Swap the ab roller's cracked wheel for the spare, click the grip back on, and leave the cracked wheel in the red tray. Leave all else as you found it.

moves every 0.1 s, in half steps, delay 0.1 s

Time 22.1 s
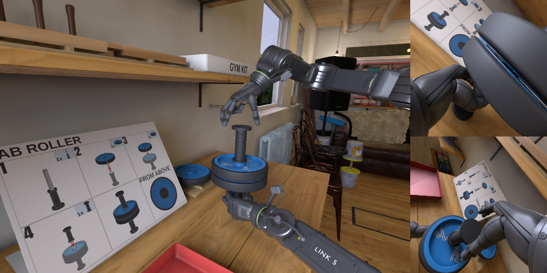C514 R526526401500600500401500487080t513489603i520589604m505590605r492533556l482533550e606491453 L526583400509510599599493492025t513480604i521443605m505442605r492466553l483467547e581571290

L502504496
Lr500500498l500500498
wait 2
Lr500499498l500499499
R501500498t500503501i500495501m500497500
R501510498t500508501i500489501m500492500
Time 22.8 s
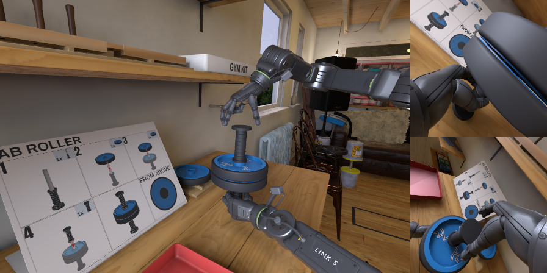C514 R526526401500600500401500487080t513489603i520589604m505590605r492533556l482533550e606491453 L526583400509509599599493492025t513480604i520443606m507442605r492466549l482466544e581571290

R503518497502498501500t500512501i500486501m500488500
R503516497t500512500i500488500m500488500
Rt500511500i500489500m500488500
Rt500512500i500489500m500488500
Ri500501500m500488500
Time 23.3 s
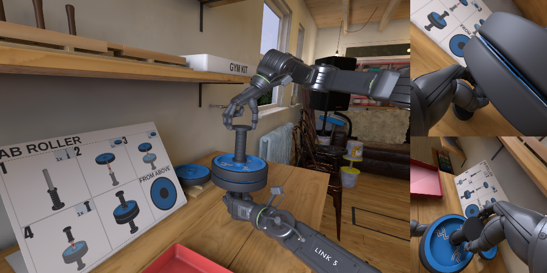C514 R526529401500600500401500486056t513504604i520571606m505574605r492533556l482533550e606492453 L526583400509509599599493492025t513480604i520443606m507442605r492466548l482466544e581571290

Rt500510500i500497500m500498500
Rt501528496i499488499m500491498r500500498l500500498
Rt503543488i498479496m500482494
Rt504545485i498476495m499479493r500500497l501500498
R501490498t504545484i498475495m499478493l501500498
R501482498r500500498
R501472498500500500500r500500498l500500498
